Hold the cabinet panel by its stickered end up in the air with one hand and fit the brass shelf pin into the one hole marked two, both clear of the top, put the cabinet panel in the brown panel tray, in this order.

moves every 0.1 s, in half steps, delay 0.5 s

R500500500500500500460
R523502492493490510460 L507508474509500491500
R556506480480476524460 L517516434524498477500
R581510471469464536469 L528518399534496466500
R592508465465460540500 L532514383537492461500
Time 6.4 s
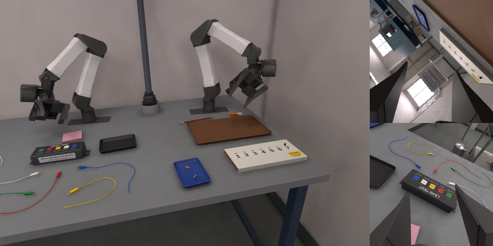C525 R376584450544541420437451440075 L549584472462538416576564494075

R594504465462460541500 L532514378538492459500
R595502467463460539500 L535514380538492459500
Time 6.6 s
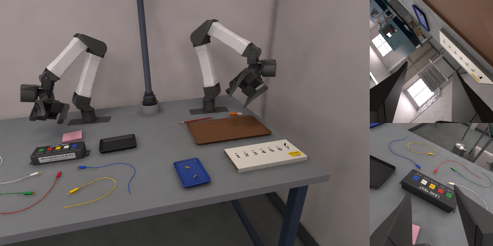C525 R377584450545541420438450439060 L549584471462539416577564494075

R595502467465458540500 L537520381537494461500
R597500468465458540500 L537530381537494461500
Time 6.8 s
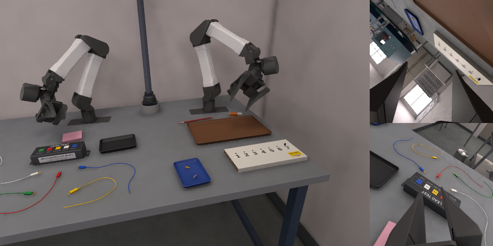C525 R385585447550539422452437438018 L552587462467553422583555502075

R595498467464458542500 L534542387539494462500
R595498467464458542500 L531552392536492463500
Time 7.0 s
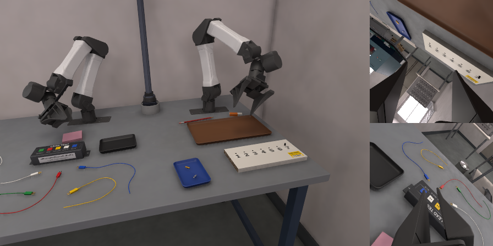C525 R391586444554537424466428440018 L554588454474563427588546508075

R595496467464458542500 L523546419529494472500
R595496467464458542500 L510526456
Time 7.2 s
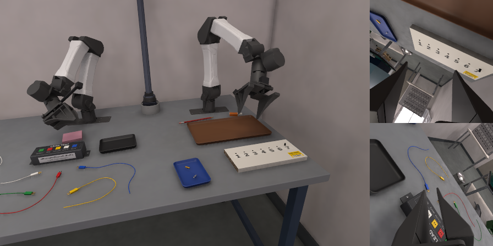C525 R400586441559535427483418446018 L557589443484575435593533515075

R594498469464460542500
R594500469464460542500 L501502494
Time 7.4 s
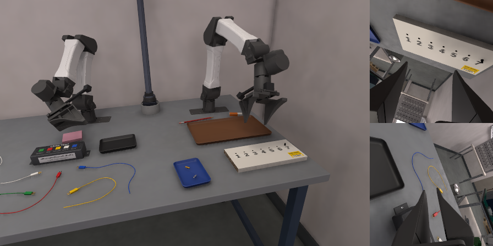C525 R412586437565536433506410457018 L561593430497585448597515519075

R592500468466458541500
R593502466465458543500
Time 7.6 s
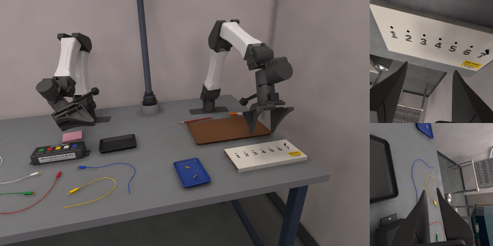C525 R418586435568537437519408467018 L563597422506589455598504521075

R592506468465458543500 L501502498
R591510470464458542500
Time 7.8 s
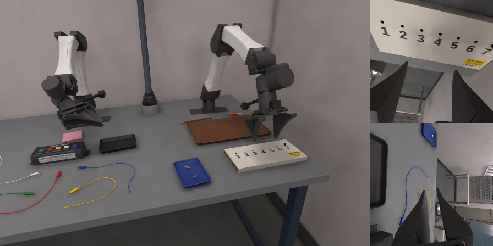C525 R427585432572539442535408482018 L564599420509591459598500522075

R591514470464458542500
R592518468465458543500
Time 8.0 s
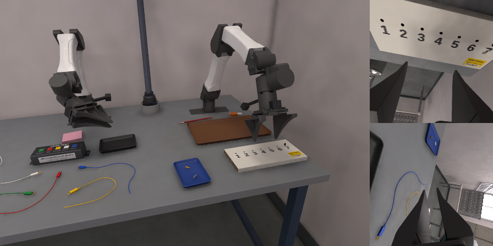C525 R436584429574542447548412498018 L564599419509591459598500522075

R593526466465460543500
R591532467465460543500
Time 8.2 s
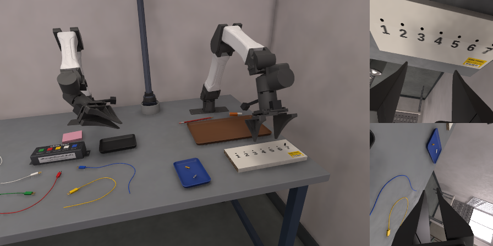C525 R445584425575546452559420515018 L564599419509591459598500522075

R591542467464458542500
R590548469465458543500
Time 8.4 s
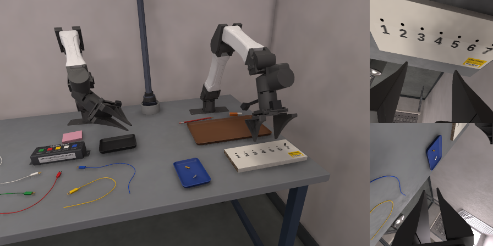C525 R453585422575550457565431533018 L564599419509591459598500522075

R590556469465458543500
R589562466465458543500
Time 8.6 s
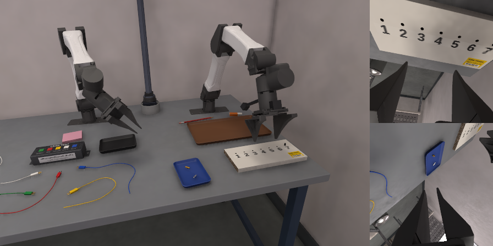C525 R462586419573555460568445549018 L564599419509591459598500522075

R567552477473468533500
R535532490485482519500
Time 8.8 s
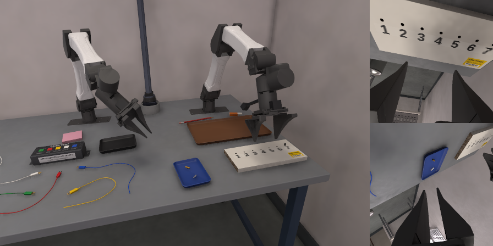C525 R471589416571560463567461563018 L564599419509591459598500522075

R512514499
hold
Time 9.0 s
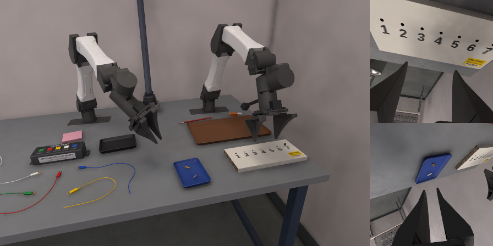C525 R480593413567565465561477576018 L564599419509591459598500522075

hold
R505508496 L504520497501498498500
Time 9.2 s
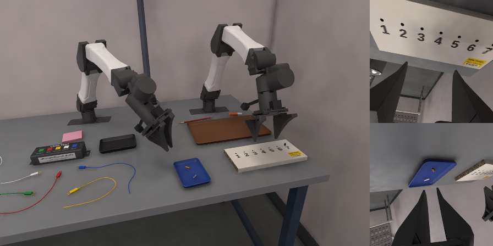C525 R488599409563570466553494585018 L564599419509591459598500522075

R512516491 L506548497504498497500
R517522489 L508566498507496499500
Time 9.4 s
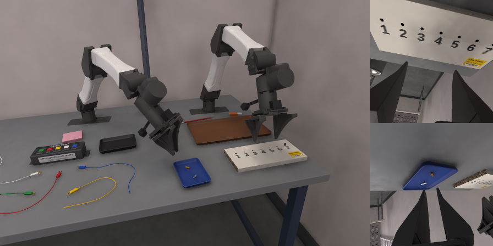C525 R491601409561571466549499587018 L564599419509591459598500522075

R522524489498500499500 L506566501509498500500
R525524488 L500558509511498501500
R525524488 L497548519512498502500
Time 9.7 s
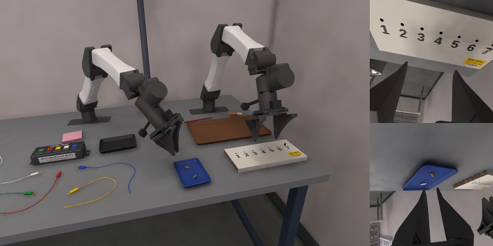C525 R491601409561571466548500587018 L564599419509591459598500522075

R525522488 L510532519511498501500
R521522491500500500500 L531528523
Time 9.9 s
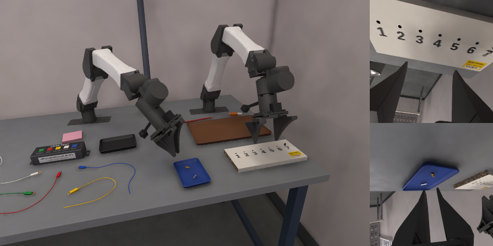C525 R492602408561571466548500587018 L564603419510591460598499522075

R513520493500500500500 L549526527
R506520497 L561524531
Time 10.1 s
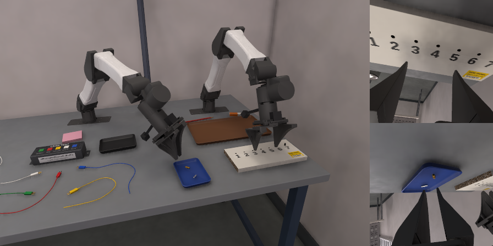C525 R494604407561571466548500588018 L565609419510592463597499523075

R504516497 L562524536
R501514498 L560526540
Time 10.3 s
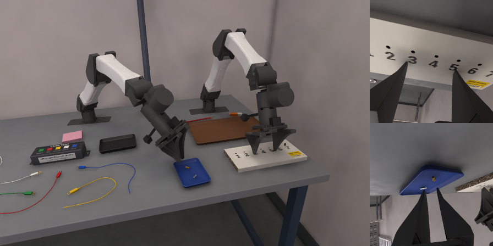C525 R496606406562571466548500588018 L565612420509593465597499523075

R501510498 L560526544515498501500
L558526548
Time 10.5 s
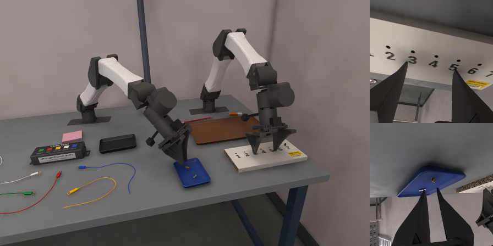C525 R499608405562570466548500588018 L568612420510593464597499523075

L543520542515498501500
L520510531513498500500
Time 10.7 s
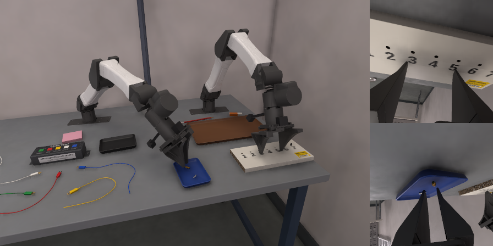C525 R499610405562571466548500588018 L572612420510592463597499523075

L500500521509500500500
L493490512507500499500
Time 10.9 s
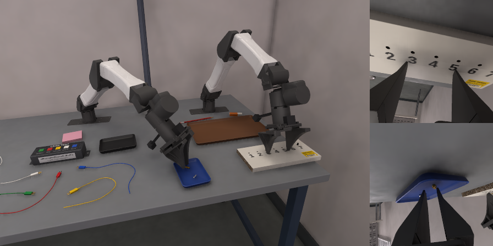C525 R499610405562571466548500588018 L578612421510592462597499523075

L500474509499498506500
L518454510489494517500
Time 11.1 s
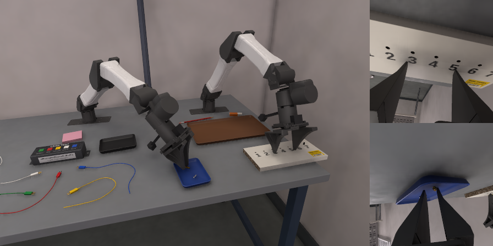C525 R499611405562571466548500588018 L584612421510592461597499523075

L529448505479494525500
L534456505477492531500
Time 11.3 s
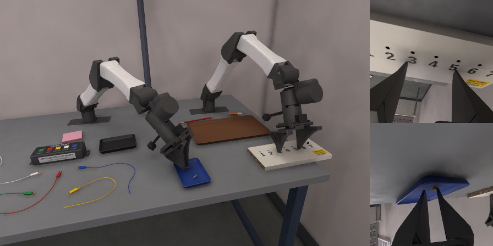C525 R499611405562571466548500588018 L586612422510592461597499523075

L534468505476492532500
L536478506477492533500
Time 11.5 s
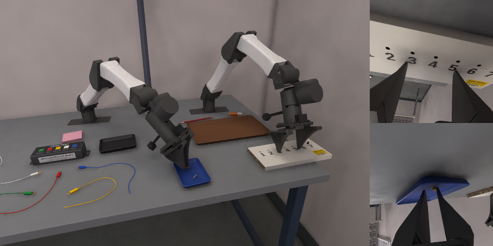C525 R499611405562571466548500588018 L586611422510592462597499523075

L536484506477492533500
L537488507477492533500
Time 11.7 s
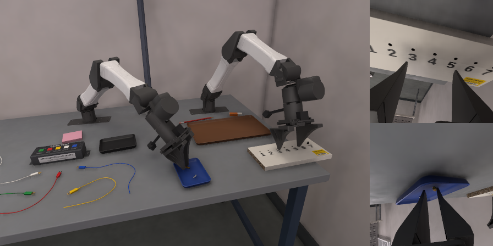C525 R499611405562571466548500588018 L587608423507591459597504525075

L536490506475492534500
L536492506476492532500
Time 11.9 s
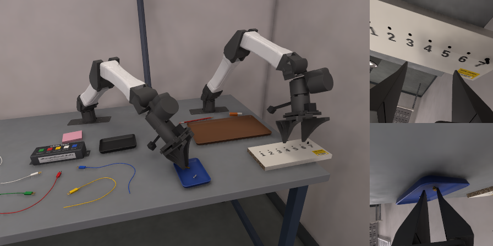C525 R499611405562571466548500588018 L590603423500588452596514526075

L536494506475492534500
L536494506476492535500
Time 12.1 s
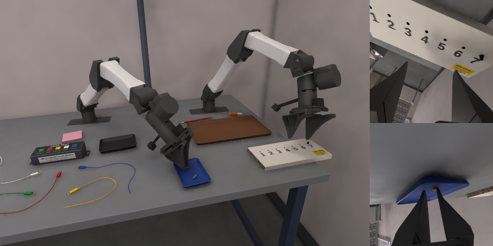C525 R499611405562571466548500588018 L594601423492584446593526527075

L536494506476492535500
L537494507476492532500
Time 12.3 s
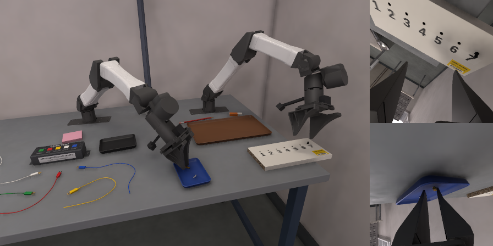C525 R499611405562571466548500588018 L598599424486578439589537527075

L538494505475492534500
L538494505475492534500
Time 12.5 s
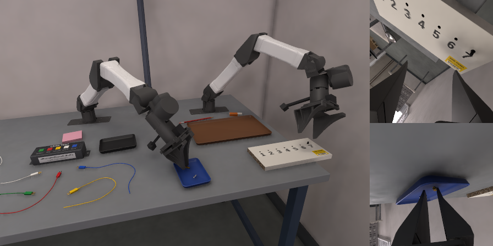C525 R499611405562571466548500588018 L601598424480571433584548525075

L529496505481494526500
hold
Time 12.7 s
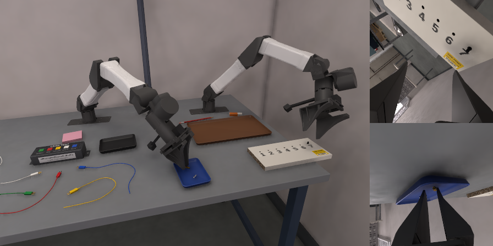C525 R499611405562571466548500588018 L605598425474563427578559523075

L506498501
hold
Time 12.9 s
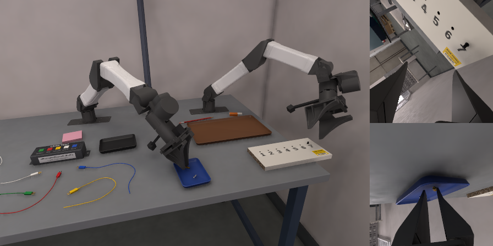C525 R499611405562571466548500588018 L608597425470554422571568520075

L501500498499500502487
R504500502 L505516491500498504500
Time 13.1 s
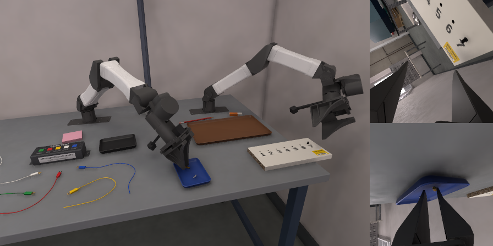C525 R499611405562571466548500588018 L612597426467545417562576516075

R507496504498500499500 L511542479501496507500
R506494506 L513562475500496509500
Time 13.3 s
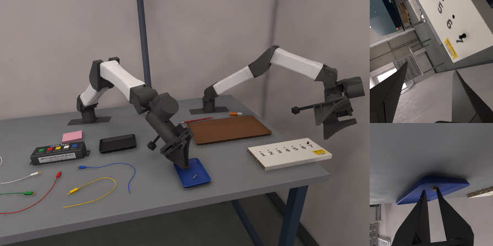C525 R499611405562571466548500588018 L614597426466540415558580514075

R506496506 L509570480498496512500
R503500504500500500500 L492560485495498522500
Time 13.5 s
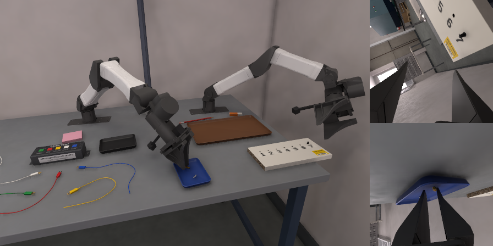C525 R499611405562571466548500588018 L614596426466539415558580514075

R502504501 L474548486493498530500
R502506501500500500500 L458530486493498535500
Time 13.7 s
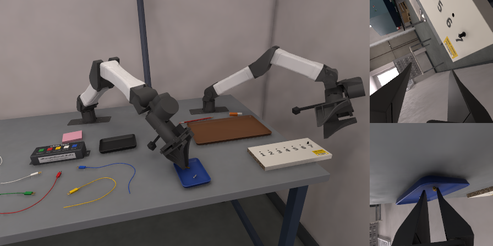C525 R499611405562571466548500588018 L615597426466539415557581515062

R503508499 L450516487493498535500
R500508500 L460500490493500526500
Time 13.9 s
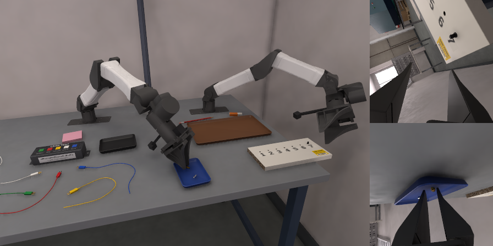C525 R500611406562571466547501588018 L616603424467539414555582516062

hold
R499508502502500501500
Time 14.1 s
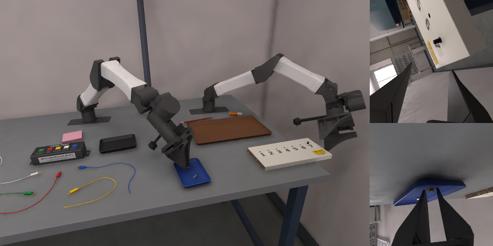C525 R500611406562571466547500588018 L616609422466536413550585515062

R499508502 L496494498
hold
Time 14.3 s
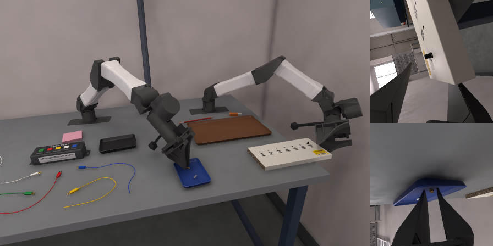C525 R500612406562571466547501588018 L612613421463530412540590514062

hold
hold
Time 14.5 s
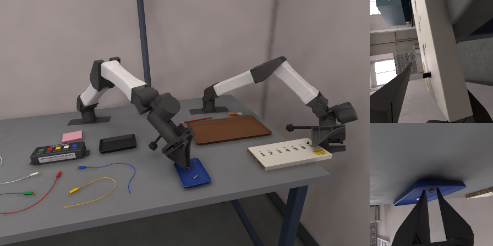C525 R500612406562571466547501588018 L608614420460525412531594513062

R498508504502500501482 L495466497497500501460
L490440497497500501460
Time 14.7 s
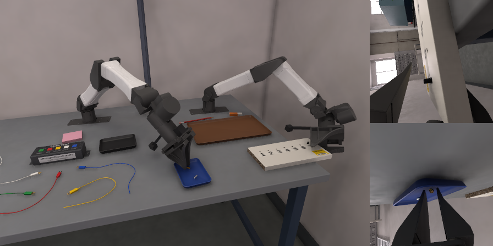C525 R500612406562571466547501588018 L608614420460524412530595512062

R498508504 L484422496497500501460
L478416495497502501462
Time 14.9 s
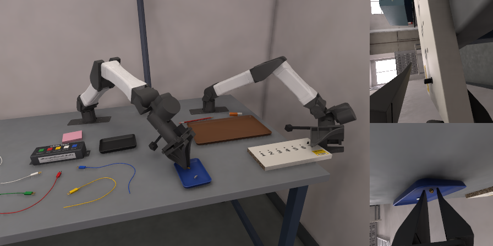C525 R500612406562570466547501588018 L607614420460524412530595512062

L470410493
L470420488
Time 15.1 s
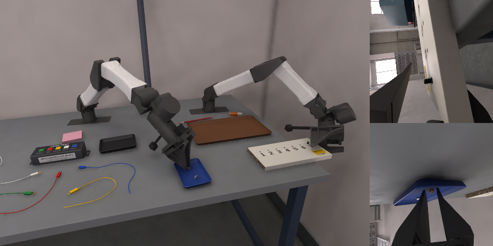C525 R500612406562570466547501588018 L607614420460524412530595512062

L456406490
L447398492
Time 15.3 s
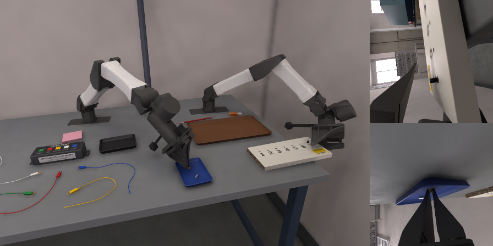C525 R501612405563570466547501588004 L607609420460524411530595512039

L457422495
L475454500
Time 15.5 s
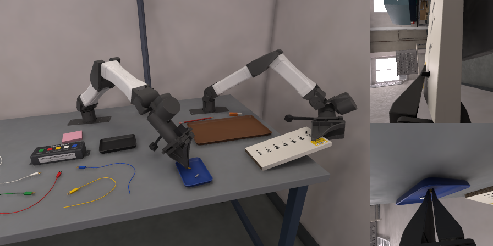C525 R501612405563570466547501588003 L604601419459522412525596512016

hold
hold
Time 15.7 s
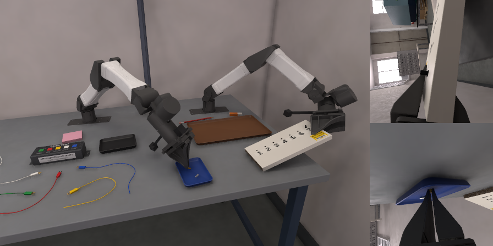C525 R501612405563570466547501588003 L602595418461524411531594512016

L490482501
hold
